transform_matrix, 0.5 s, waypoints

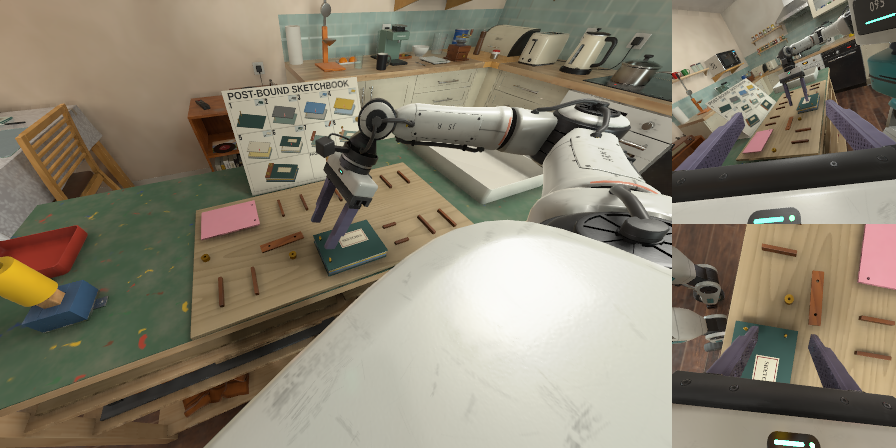R 398 -284 73, 14 40 -91, 93 -36 -1, 79. L 439 195 251, -4 -100 -7, -96 6 -27, 128. Base. Head -45 46. Camera 127 -57 460, 49 -49 -72, -70 -71 0
right matrix: 0.325 0.935 0.144 0.398 0.847 -0.355 0.395 -0.284 0.421 -0.006 -0.907 0.073; gripper: 0.079
left matrix: -0.276 -0.960 -0.044 0.439 -0.055 0.061 -0.997 0.195 0.960 -0.273 -0.070 0.251; gripper: 0.128
base: 0.000 0.000 0.000
head: -0.779 0.804

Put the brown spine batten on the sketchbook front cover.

right matrix: 0.301 0.951 0.076 0.480 0.922 -0.310 0.232 -0.224 0.244 0.001 -0.970 0.061; gripper: 0.035
left matrix: -0.276 -0.960 -0.041 0.439 -0.056 0.059 -0.997 0.196 0.960 -0.272 -0.070 0.251
head: -0.776 0.804
